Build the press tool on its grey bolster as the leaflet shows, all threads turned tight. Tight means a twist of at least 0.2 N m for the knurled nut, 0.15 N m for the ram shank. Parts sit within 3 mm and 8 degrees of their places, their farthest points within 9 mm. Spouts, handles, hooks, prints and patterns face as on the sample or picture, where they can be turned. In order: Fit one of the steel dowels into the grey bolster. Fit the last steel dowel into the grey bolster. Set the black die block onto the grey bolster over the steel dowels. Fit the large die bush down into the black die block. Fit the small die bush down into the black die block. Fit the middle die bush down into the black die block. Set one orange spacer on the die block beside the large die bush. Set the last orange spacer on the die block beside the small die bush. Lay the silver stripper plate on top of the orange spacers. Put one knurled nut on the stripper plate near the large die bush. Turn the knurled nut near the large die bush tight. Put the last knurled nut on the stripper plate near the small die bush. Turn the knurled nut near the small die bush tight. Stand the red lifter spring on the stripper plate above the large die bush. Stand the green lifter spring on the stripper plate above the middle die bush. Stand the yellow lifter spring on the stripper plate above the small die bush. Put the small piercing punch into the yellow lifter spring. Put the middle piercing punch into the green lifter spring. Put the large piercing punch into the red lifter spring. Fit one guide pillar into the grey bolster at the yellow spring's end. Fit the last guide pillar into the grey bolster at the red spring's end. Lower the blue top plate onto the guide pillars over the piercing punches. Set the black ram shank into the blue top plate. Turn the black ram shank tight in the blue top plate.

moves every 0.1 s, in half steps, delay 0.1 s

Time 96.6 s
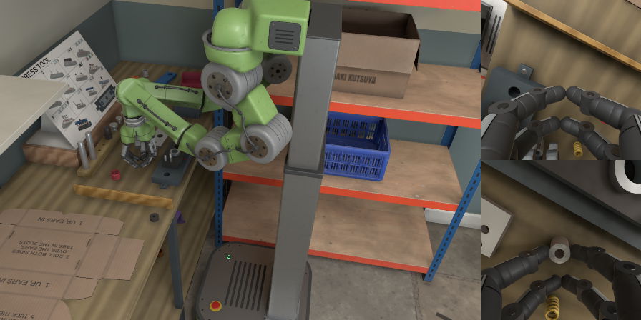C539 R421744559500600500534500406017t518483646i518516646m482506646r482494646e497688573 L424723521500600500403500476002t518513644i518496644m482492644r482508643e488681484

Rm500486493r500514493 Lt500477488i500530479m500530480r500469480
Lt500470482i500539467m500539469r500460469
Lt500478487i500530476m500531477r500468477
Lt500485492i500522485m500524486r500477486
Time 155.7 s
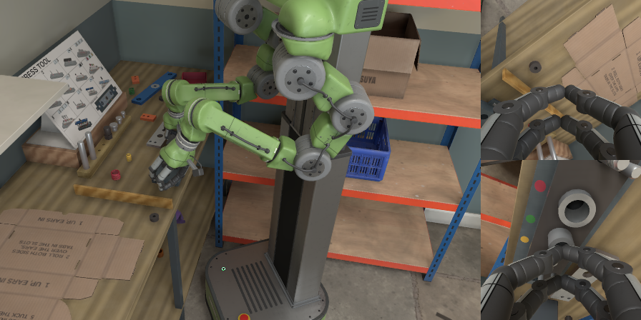C539 R448731568490592537403500476000t518498644i518506645m482505646r482496646e523678578 L450702473452588500438466430000t518510646i518497646m482494646r482507646e550678475

R505516506
R505518506
Rt500529479
hold
hold
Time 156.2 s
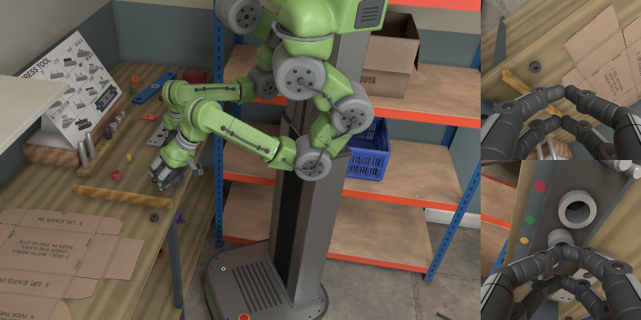C539 R448731568490592537403499476000t518498644i518506645m482505646r482496646e523678578 L450702473452588500438466430000t518510646i518497646m482494646r482507646e550678475

R505516506 Lr500496498
R506518508
hold
Lr500497499
hold
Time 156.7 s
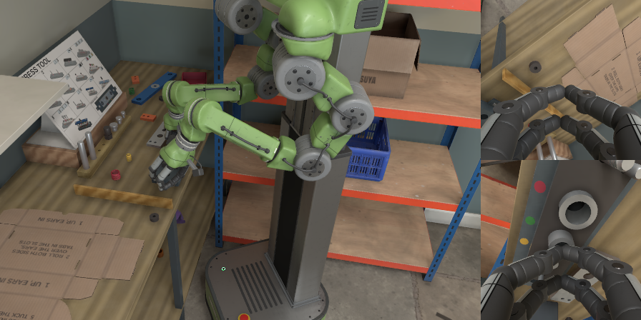C539 R448732568490592537403499476000t518498644i518506645m482505646r482496646e523678578 L450702473452588500438466430000t518510646i518497646m482494646r482507646e550678475

hold
R506520508
R506524508
R506522508
hold
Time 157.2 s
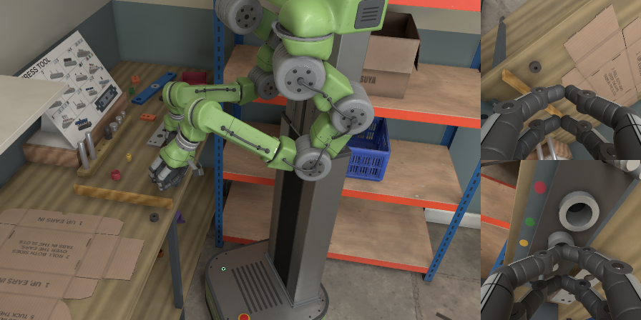C539 R448733568490592537403499476000t518498644i518506645m482505646r482496646e523678578 L450702473452588500438466430000t518510646i518497646m482494646r482507646e550678475

hold
R508522507
R511526508
hold
Ri500457467
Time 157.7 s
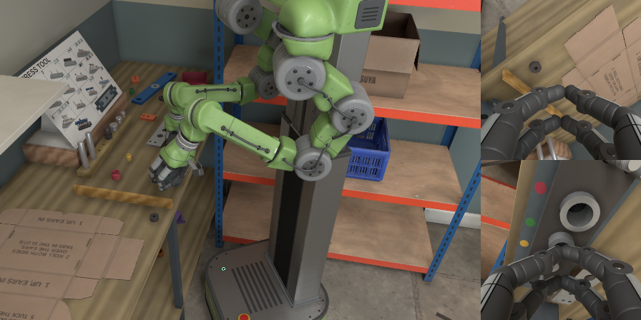C539 R448733568489592537403498476000t518498644i518506645m482505646r482496646e524678578 L450702473452588500438466430000t518510646i518497646m482494646r482507646e550678475

R509524509
Lr500496498
hold
R505516506
R502506504 Lr500497499
R498494501i500457466
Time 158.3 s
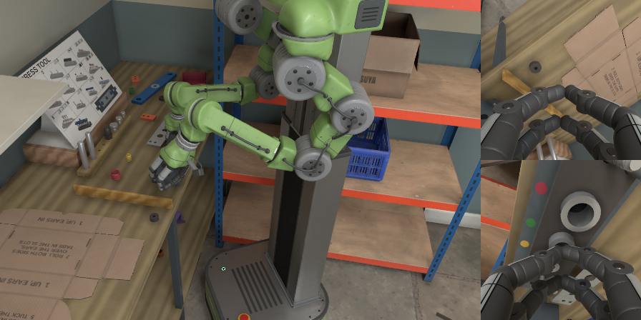C539 R448733569490592537403499476000t518498644i518506645m482505646r482496646e524678578 L450702473452588500438466430000t518510646i518497646m482494646r482507646e550679475

R496482497502500499500
R495474496
R499474498
R500484500
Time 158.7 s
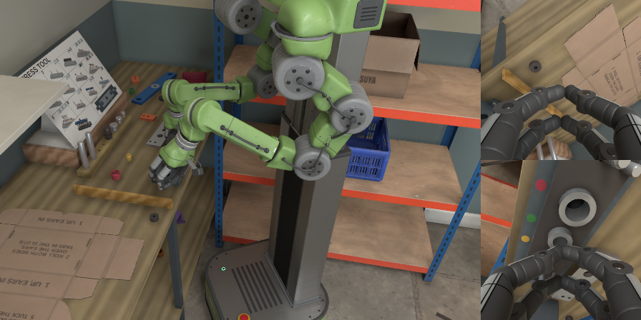C539 R448729568490592538403500476000t518498644i518507645m482505646r482496646e523677578 L450702474452588499438466430000t518510646i518497646m482494646r482507646e550678475

R500494500
Lr500496498
hold
Rt500524484i500463473m500461470r500538470
Rt500518489i500471482m500469479r500531479 Lr500497499
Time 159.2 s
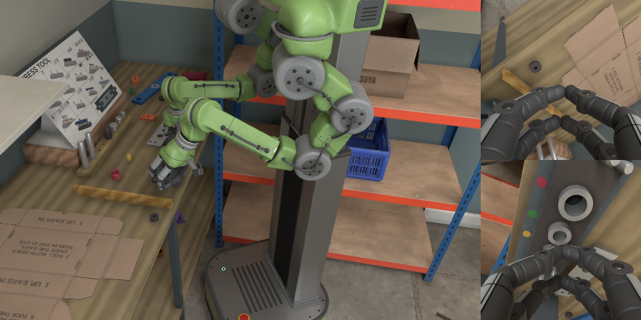C539 R448728568491592538403500476000t518498644i518507645m482505646r482496646e522677578 L450702474452588500438466430000t518510646i518497646m482494646r482507646e550678475

Rt500511493i500479488m500478486r500522486
Rt500504497i500489495m500487493r500512493
Rt500498500i500499500m500497498r500502498
Ri500500499m500497498
R498500501t500499499i500501500m500498498r500502498e497490499 Le504488500
R485498501503502501500t500490502i500510502m500508501r500492501e485498492
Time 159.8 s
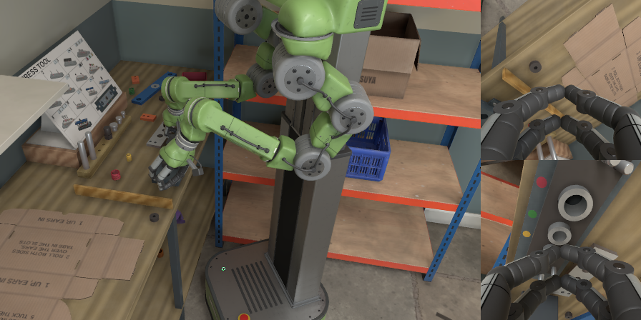C539 R448728568491592538403500476000t518494645i518507646m482506647r482494646e522677578 L450702474452588500438466430000t518510646i518497646m482494646r482507646e550678475

R469498500507506501500t500472502i500528503m500528502r500472502e466512481 Lr500496498e502496499
R445504501512508501500t500462501i500538501m500540501r500460501
R424508505515512499500t500470499i500531499m500534499r500466499
R412512513516516501500m500519498r500481498 Lr500496499
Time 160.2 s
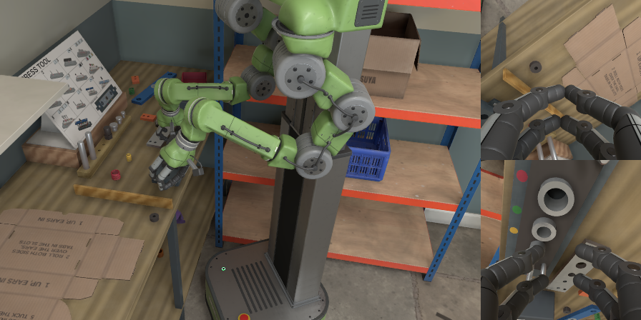C539 R441728569492590543402501479045t518468648i518530648m482528649r482471648e515678574 L450702474452588499438466430000t518510646i518497646m482494646r482507646e551677475

R413514522515516503500i500507499r500493499 Lr500497499
R429516545508516503500t500499500i500502500r500499500
R450518568501516502500t500501500m500500499
R472518586493514504500i500499500m500499500
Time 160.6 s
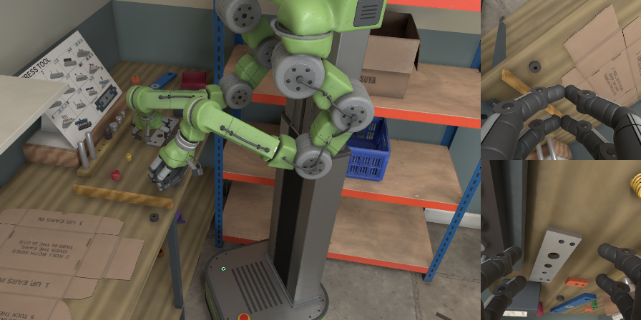C539 R423731574498585552400502491078t518453646i518547647m482547647r482453647e498682566 L450703473452588500438466430000t518510646i518497646m482494646r482507646e551677475

R489514593488512504500
R493512596487512505500r500501500
R491510597487514505500t500501500i500499500m500499500
R486510595488514504500
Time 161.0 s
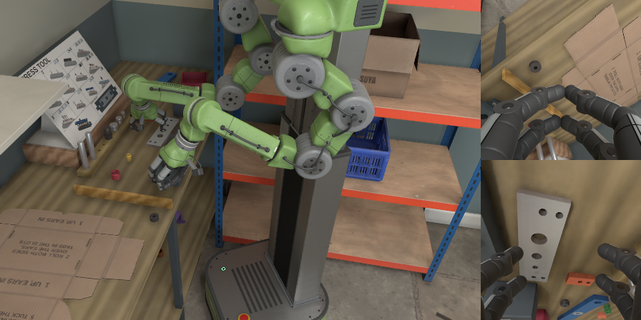C539 R418735596502590544400501503077t518454646i518546647m482546647r482454647e493684567 L450702474452588500438466430000t518510646i518497646m482494646r482507646e551677475

R483510594488514504500
R479508591488516504500
R480508589490516503500
R482508583490514503500
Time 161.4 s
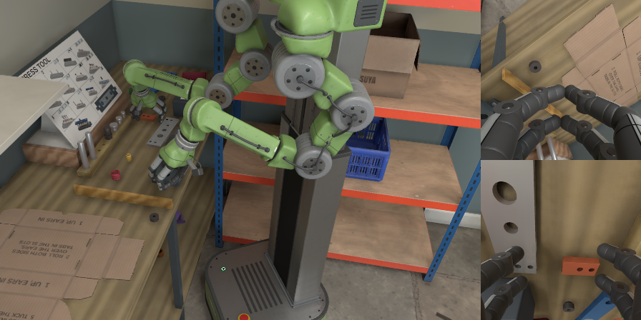C539 R415737613505593536401500513076t518454646i518546647m482546646r482454647e486683571 L450702474452588500438466430000t518510646i518497646m482494646r482507646e551677475

R484508575490512503500
R488512556494508501500
R494514532498504501500
R498508514501502502500
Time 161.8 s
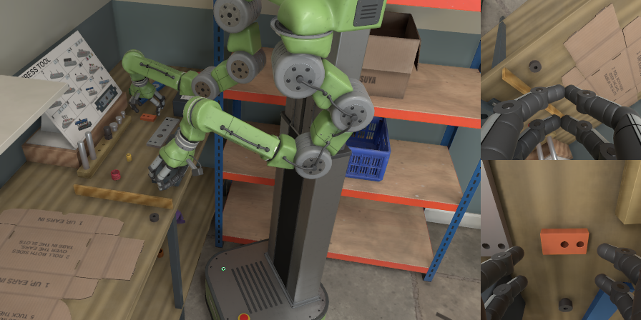C539 R410740629507595529403501523076t518454646i518546647m482546646r482454647e475682578 L450702474452588499438466430000t518510646i518497646m482494646r482507646e551677475

hold
hold
R504498498500500500500
hold
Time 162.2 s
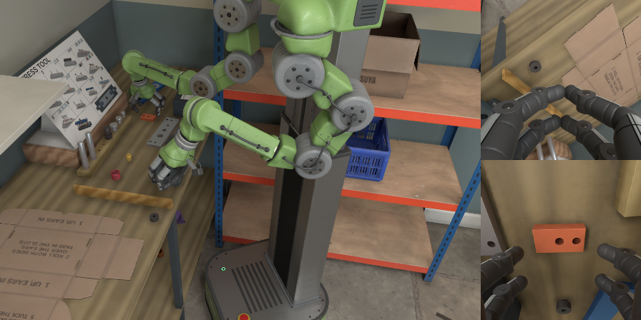C539 R410741630507595529403500523076t518454646i518546647m482546646r482454647e475682579 L450702474452588499438466430000t518510646i518497646m482494646r482507646e551677475

hold
hold
R502510499t500505500i500496500m500495500r500505500
R502520499
R502524499t500505500i500495500m500495500r500505500
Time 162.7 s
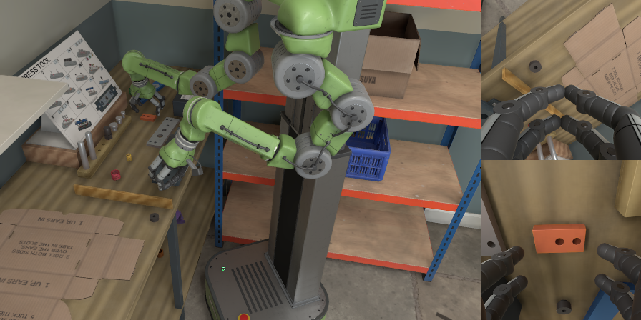C539 R410741630507595529403500523074t518455646i518545647m482545646r482455647e475682579 L450702474452588499438466430000t518510646i518497646m482494646r482507646e551677475

R502522499t500505500i500495500m500495500r500505500
R502512499t500505500i500495500m500495500r500505500
Rt500505500i500495500m500495500r500505500
Rt500505500i500495500m500495500r500505500
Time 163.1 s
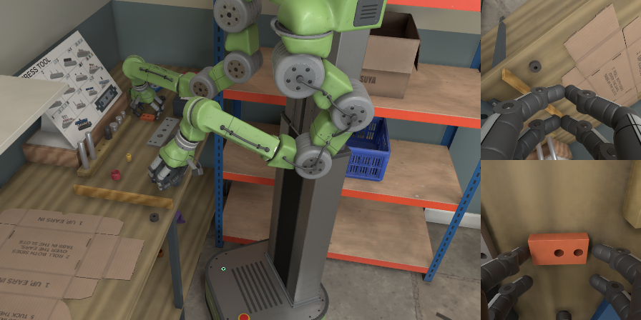C539 R410746630507595529403500523062t518462646i518540647m482539646r482461647e475683579 L450702474452588499438466430000t518510646i518497646m482494646r482507646e551677475

Rt500505500m500495500r500505500
Rt500505500i500495500m500495500r500505500
Rt500499500i500499500m500495500r500505500
Rm500495500r500505500
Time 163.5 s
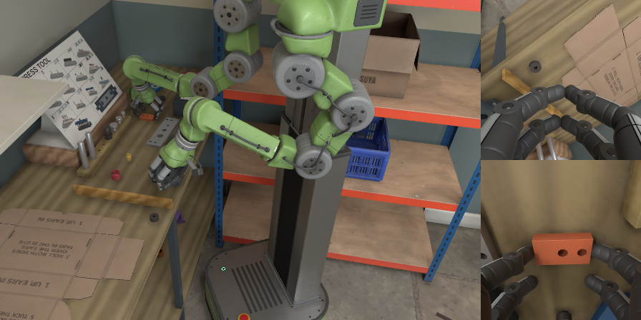C539 R410746630507595529403500523056t518467646i518539647m482533647r482467647e475683579 L450703474452588499438466430000t518510646i518497646m482494646r482507646e551677475

Rm500495500r500505500
Rm500495500r500505500
Rm500495500r500505500
Rm500495500r500505500
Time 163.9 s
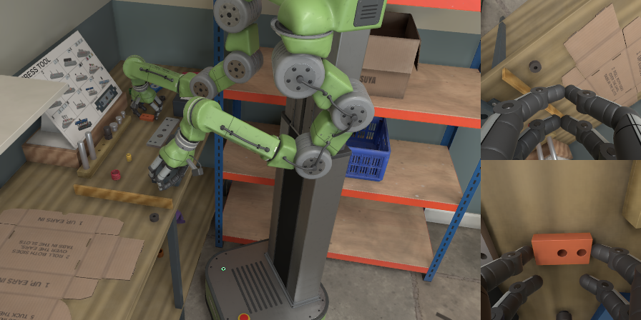C539 R410746630507595529403500523058t518465646i518539647m482527647r482472647e475683579 L450702474452588499438466430000t518510646i518497646m482494646r482507646e551677475

Rm500495500r500505500
Rm500495500r500505500 Lr500496498
Rm500495500r500505500
Rm500495500r500506500
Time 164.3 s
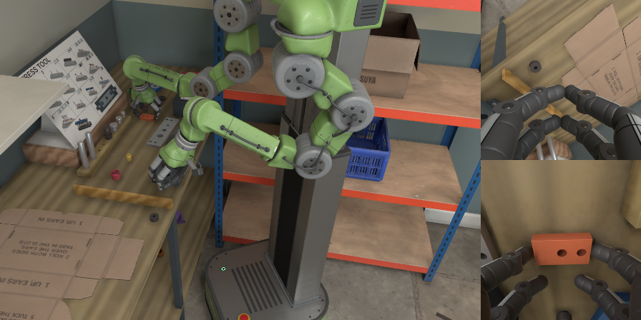C539 R410746630507595529403500523058t518465646i518539647m482521647r482479647e475683579 L450702474452588499438466430000t518510646i518497646m482494646r482507646e551677475

Rm500495500r500506500 Lr500497499
Rm500495500r500506500
Rm500495500r500506500
Rm500495500r500506500
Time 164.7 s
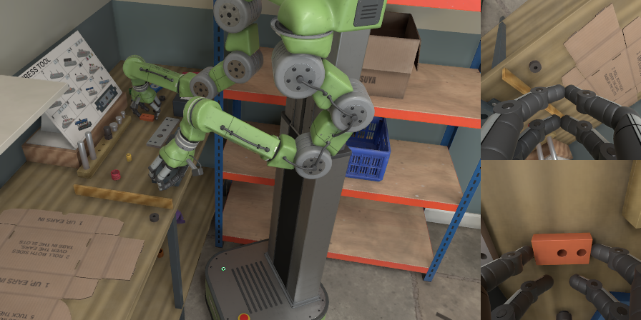C539 R410746630507595529403500523058t518465646i518539647m482515647r482485647e475683579 L450702474452588499438466430000t518510646i518497646m482494646r482507646e551677475

Rm500495500r500506500
Rm500495500r500506500
Rm500495500r500506500
Rm500495500
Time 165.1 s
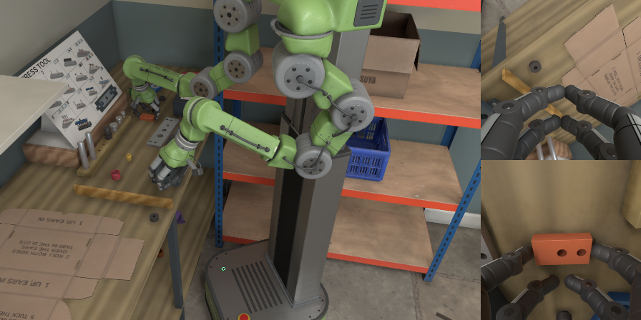C539 R410746630507595529403500523058t518465646i518539647m482510647r482492647e475683579 L450702474452588499438466430000t518510646i518497646m482494646r482507646e551677475

Rt500501500m500499500r500502499
Rt500507499i500490499m500492496r500509496
Rt500512498i500482497m500485492r500516491
Rt500515497i500477496m500480490r500520489
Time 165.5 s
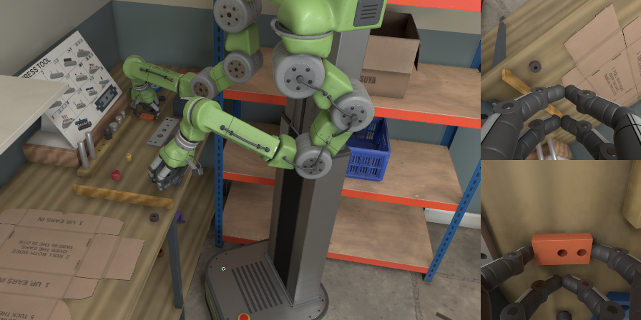C539 R410746630507595529403500523053t518468646i518537646m482507646r482496646e475683579 L450702474452588499438466430000t518510646i518497646m482494646r482507646e551677475

Ri500478495m500481490
Rt500514496i500477495m500480490r500520489
Lr500496498
hold
Rr500520490
Lr500497499
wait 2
R503490496
R505480488
R506474468t500512498i500481497m500483492r500517491
R512474444502498499500t500507499i500488499m500489496r500511495
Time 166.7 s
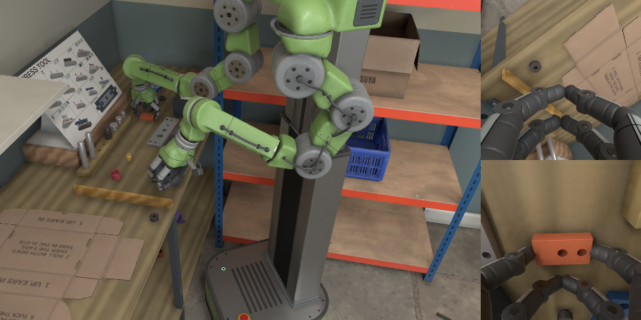C539 R411744629507595529403500523053t518468646i518537646m482506646r482496646e477682577 L450703474452588499438466430000t518510646i518497646m482494646r482507646e551677475

R517472424504496500500m500490496r500510495
R520474411t500509498i500487498m500488494r500512494 Lr500496498
R518476408504498498500t500511498i500484497m500485493r500514493
R519476410t500512498i500482497m500484492r500516492
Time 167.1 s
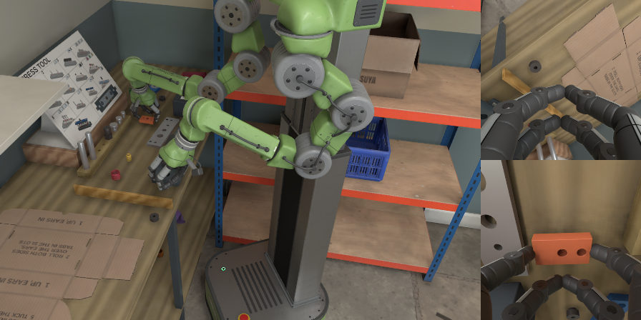C539 R414739615507595531402500522054t518467646i518537647m482507647r482496647e483682572 L450703474452588499438466430000t518510646i518497646m482494646r482507646e551677475

R517478410504498498500t500514497i500480496m500482491r500518491 Lr500496499
R516478409504498498500t500515496i500478495m500480490r500520489 Lr500497499
R514478408505500497500
R514478408505502497500
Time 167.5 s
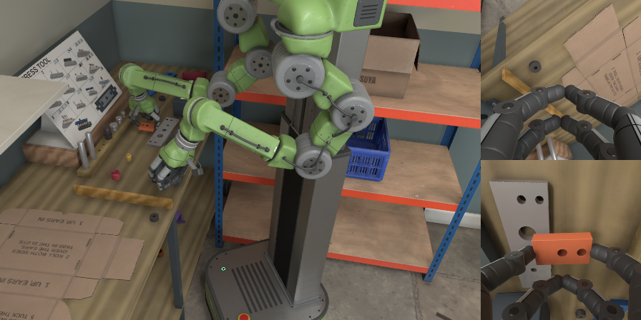C539 R417735595507593535402500520053t518468647i518537647m482507646r482496646e489681568 L450703474452588499438466430000t518510646i518497646m482494646r482507646e551677475

R513478406504502495500
R513478406504500495500
R519478410504500498500
R530476413
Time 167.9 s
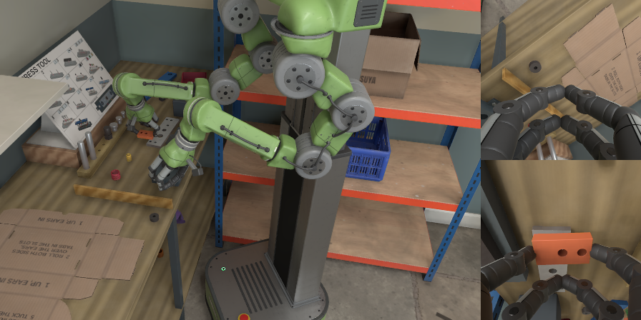C539 R420730576509591539402501520053t518468646i518537647m482506646r482496646e490676565 L450702474452588499438466430000t518510646i518497646m482494646r482507646e551677475

R545474421496500500500
R557472431492500502500e532480506
R569472442489498501500e546482515
R574474451487498502500
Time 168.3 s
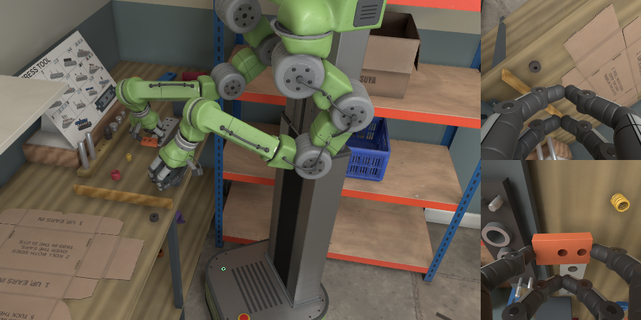C539 R428725559508592538402500520053t518468646i518537647m482506646r482496646e494671565 L450703474452588500438466430000t518510646i518497646m482494646r482507646e551677475

R572480457487498502500
R566490462487498502500e543492527
R546504472491498500500e529508521 Le498504501
R524516486496500500500
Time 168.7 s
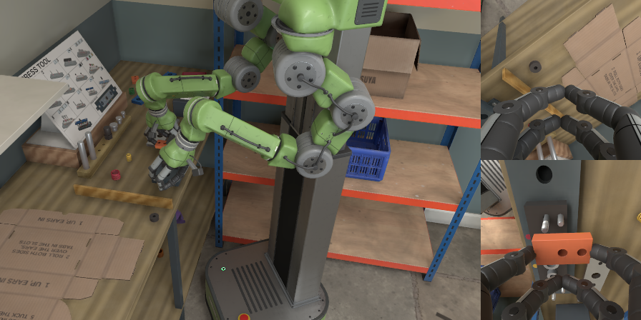C539 R444721548505595530401499517053t518468646i518537647m482506646r482496646e506669571 L450703474452588500438466430000t518510646i518497646m482494646r482507646e551677475

R510514493
R504506498497500499500
hold
hold
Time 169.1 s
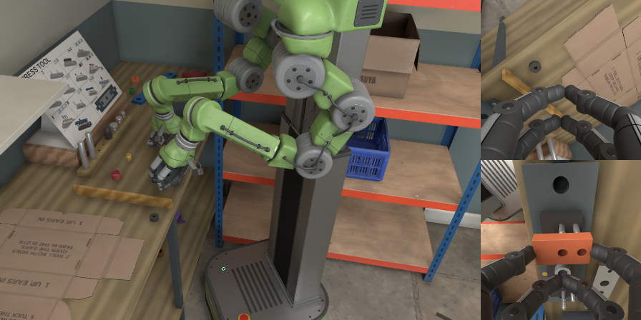C539 R446723547505596529401500517053t518468646i518537647m482506646r482496646e507670572 L450702474452588500438466430000t518510646i518497646m482494646r482507646e551677475

hold
hold
R500498500
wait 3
R501504502
R501508502498502501500
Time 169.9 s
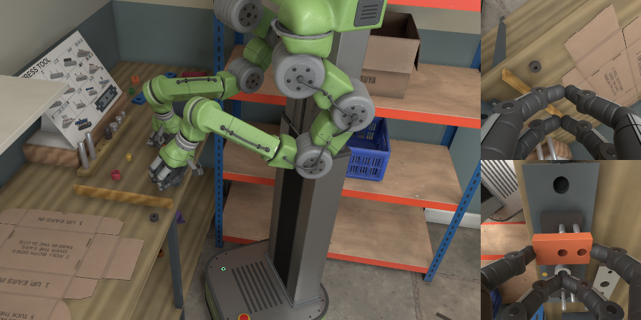C539 R446723547505596528401500517053t518468646i518537647m482506646r482496646e507670572 L450702474452588500438466430000t518510646i518497646m482494646r482507646e551677475

R500510500
R502512499
R502520499
R500524500
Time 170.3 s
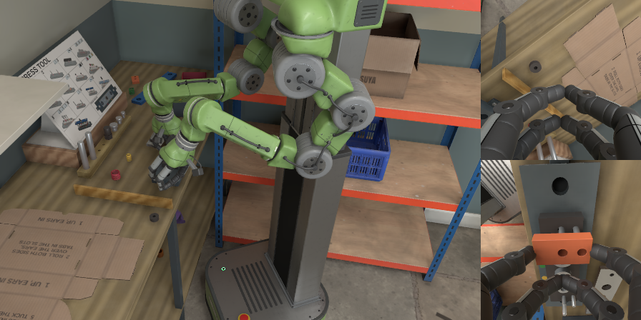C539 R446726547505596528402500518053t518468646i518537647m482506646r482496646e507671572 L450702474452588500438466430000t518510646i518497646m482494646r482507646e551677475

R500522500
R500516500
hold
hold
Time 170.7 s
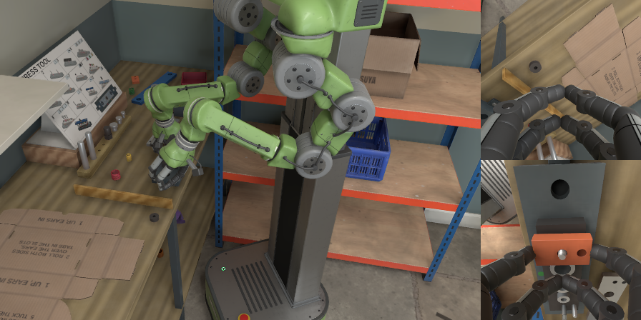C539 R446730547505596528402500518052t518468646i518536646m482506646r482496646e507673572 L450702474452588500438466430000t518510646i518497646m482494646r482507646e551677475

R503502501
hold
Rt501519495i500473493m500476486r500524485
R503502501497498499500t501530489i500458484m500463473r500537472
R501504502496496500500t500537484i500449477m500457464r500543463
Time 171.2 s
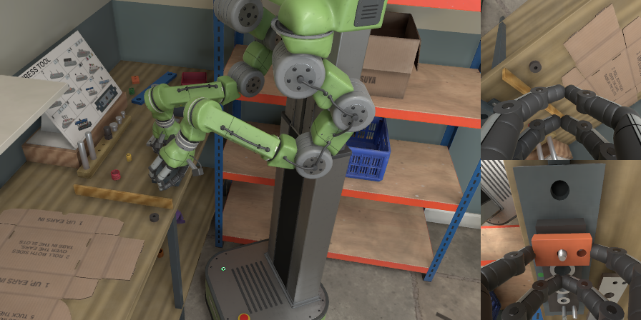C539 R446730547504596527402499518052t518468646i518536646m482506646r482496646e507673572 L450702474452588500438466430000t518510646i518497646m482494646r482507646e551677475

R501508502496498500500m500457464r500543463
R501512502t500537484i500449476m500457464r500543463
R501510502499500498500
hold
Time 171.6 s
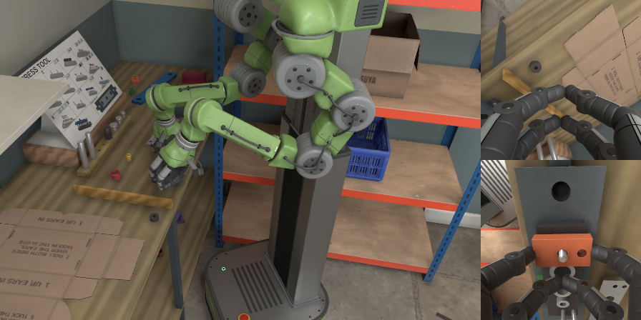C539 R446731547503597525401499517051t518469646i518536646m482506646r482497646e509674573 L450702474452588500438466430000t518510646i518497646m482494646r482507646e551677475

hold
R500506500499500498500
R500508500496498497500
R500510500
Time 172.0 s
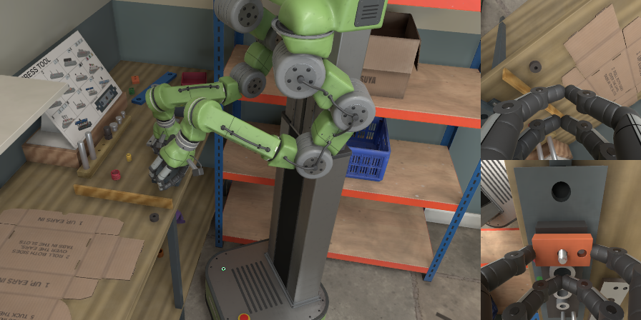C539 R446732547504597524401500516051t519469646i518536646m482506646r482497646e509674573 L450702474452588499438466430000t518510646i518497646m482494646r482507646e551677475

R500512500
R500510500499500498500
hold
hold
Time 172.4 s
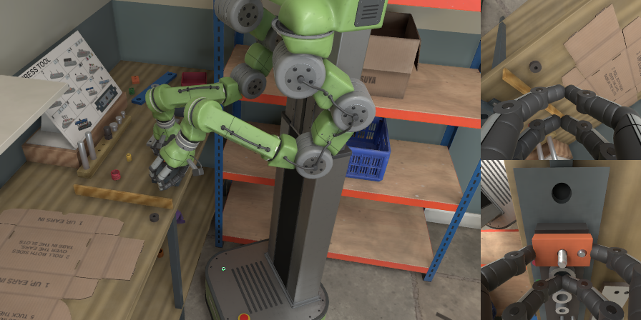C539 R446733547504597522401501516051t519469646i518536646m482506646r482497646e509675573 L450702474452588499438466430000t518510646i518497646m482494646r482507646e551677475

R503506501496500497500
R503508501494500496500
R501514502
R502518499
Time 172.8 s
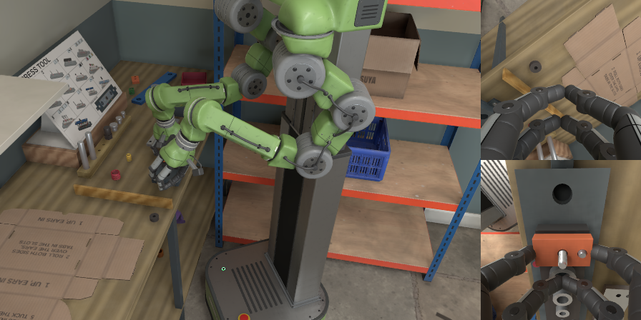C539 R446734547505598520401502516051t519469646i518536646m482506646r482497646e510675573 L450702474452588499438466430000t518510646i518497646m482494646r482507646e551677475

R502514499
hold
hold
hold
hold
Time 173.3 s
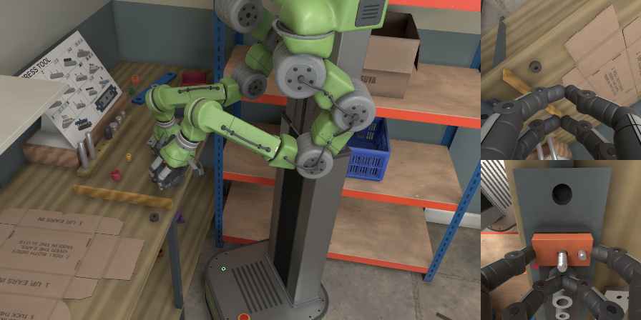C539 R446735547505598520401502516051t519469646i518536646m482506645r482497645e510676572 L450702474452588499438466430000t518510646i518497646m482494646r482507646e551677475

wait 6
Ri501448477
Ri501448477
Ri501448477
Ri501448477
Ri501448477
Ri502448477
Ri502448477
Ri502448477
Ri502448477
R502514499498502496500i502448477
Ri502448477
R502516499498502496500
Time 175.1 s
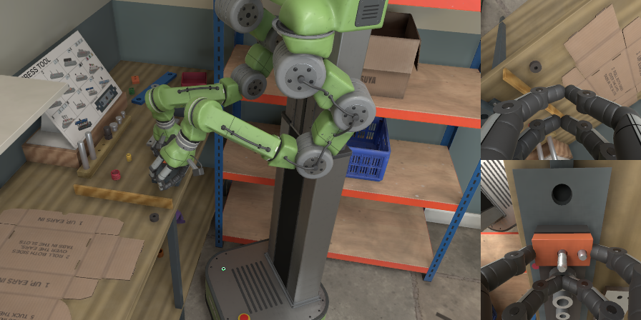C539 R446735547505598520401502516051t519469646i518536646m482506645r482497645e509676572 L450702474452588499438466430000t518510646i518497646m482494646r482507646e551677475

hold
hold
R502504499499500498500
R502496499500500500500
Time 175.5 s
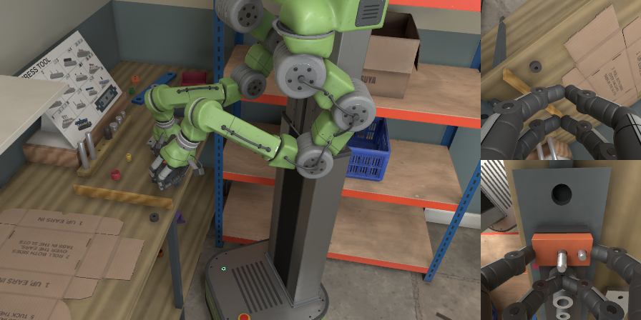C539 R446735547506598520401503517051t519469646i518536646m482506645r482497645e509676572 L450702474452588499438466430000t518510646i518497646m482494646r482507646e551677475

R500494500
hold
hold
Rt500515496i500468491m500457465
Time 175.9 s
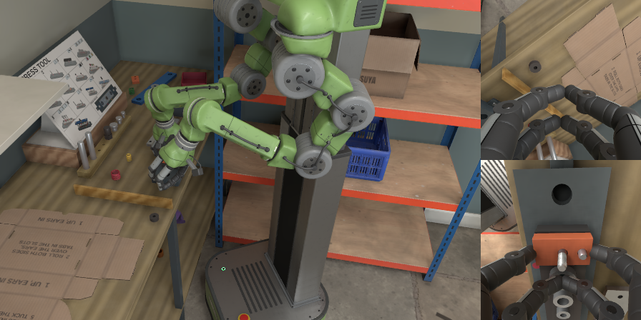C539 R446735547506598520401503517051t519469646i518536646m482506645r482497645e509675572 L450702474452588499438466430000t518510646i518497646m482494646r482507646e551677475

Rt500483500i500510500
Rt500476498i500514499
Rt500473497i500516499
Rt500494500i500507500
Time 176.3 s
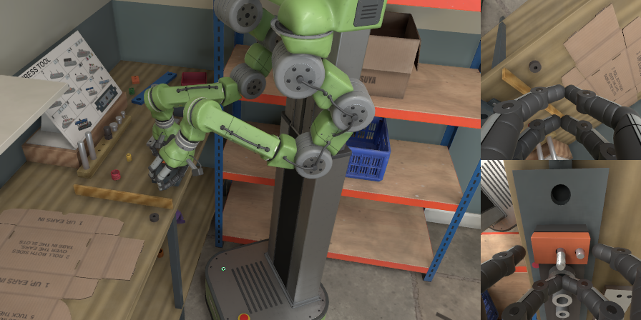C539 R446734547506598520401502517084t519447645i518547646m482506645r482497645e509675572 L450702474452588500438466430000t518510646i518497646m482494646r482507646e551677475

Rt500509502i500496501
Rt500514503i500492501
Rt500510501
hold
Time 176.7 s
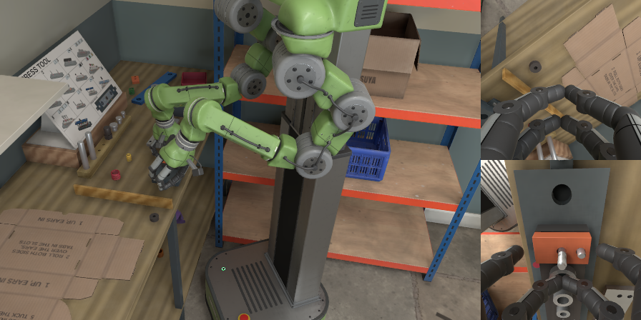C539 R446734547506598520401502517072t519456647i518544647m482506645r482497645e509675572 L450702474452588500438466430000t518510646i518497646m482494646r482507646e551677475

hold
hold
R502490499505500502500
R502482499510500502500
R502478499512500501500
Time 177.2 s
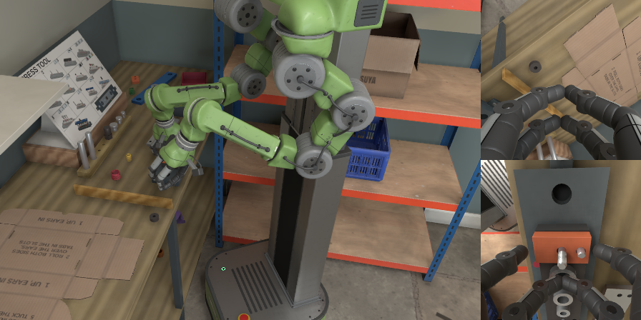C539 R446733547505597522401501517067t519459646i518542647m482506645r482497645e509674572 L450702474452588500438466430000t518510646i518497646m482494646r482507646e551677475

R502478499512500501500
R499486498509500500500
hold
hold
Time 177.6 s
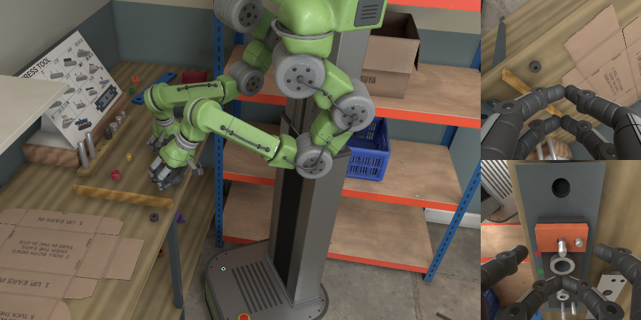C539 R446729547505595529401500517067t519459646i518542647m482506645r482497645e507672571 L450702474452588500438466430000t518510646i518497646m482494646r482507646e551677475

hold
hold
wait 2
R492486497499500503500t500508500i500491500m500490492r500511491 L500490500
R478472496496498505500m500529501r500469501 L501480502
